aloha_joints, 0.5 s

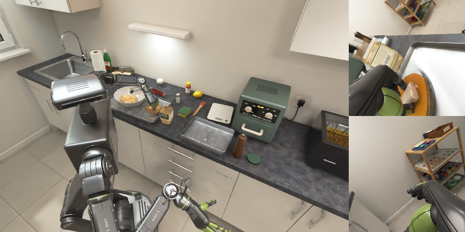R joints 9 60 -20 128 -8 -89 152, 487 -419 110, 90 -4 -43, -4 -100 0, 96, tips 15 -12 123, 21 106 124, 4 106 126, -13 107 121, -27 101 104. L joints 80 99 -94 98 128 -58 -92, 354 470 35, 21 6 -98, -32 95 -1, 11, tips 15 -28 126, 15 -66 127, 7 -43 73, -10 -41 64, -22 -39 58. Torso joints 445. Base. Camera 223 -700 911, 19 75 -63, 97 -24 1
[1.400, 1.734, -1.641, 1.715, 2.235, -1.014, -1.608, 0.12, 0.015, -0.028, 0.126, 0.015, -0.066, 0.127, 0.007, -0.043, 0.073, -0.010, -0.041, 0.064, -0.022, -0.039, 0.058, 0.158, 1.050, -0.346, 2.233, -0.145, -1.556, 2.656, 1.00, 0.015, -0.012, 0.123, 0.021, 0.106, 0.124, 0.004, 0.106, 0.126, -0.013, 0.107, 0.121, -0.027, 0.101, 0.104, 0.445, 0.000, 0.000, 0.000]

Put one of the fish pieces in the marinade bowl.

[1.400, 1.734, -1.640, 1.715, 2.234, -1.015, -1.607, 0.36, 0.015, -0.013, 0.125, 0.015, -0.080, 0.126, 0.007, -0.043, 0.074, -0.010, -0.041, 0.066, -0.022, -0.039, 0.059, 0.158, 1.050, -0.346, 2.233, -0.145, -1.556, 2.656, 1.00, 0.015, -0.013, 0.123, 0.021, 0.106, 0.124, 0.004, 0.106, 0.125, -0.013, 0.106, 0.122, -0.028, 0.104, 0.102, 0.445, 0.000, 0.000, 0.000]
